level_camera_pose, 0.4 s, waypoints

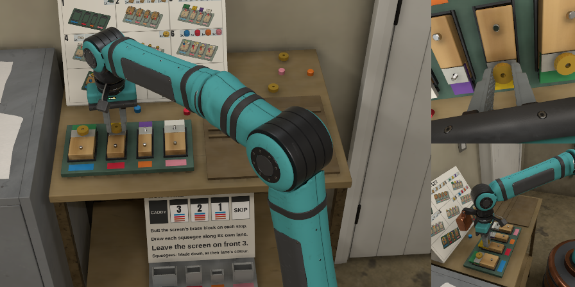R -246 1159 1285, 0 100 0, -99 0 -14, 24. Camera 1211, 0 69 73, 100 1 0
R438790571500600500401500486024

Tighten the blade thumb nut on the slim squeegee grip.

R438790571500600500436500576000
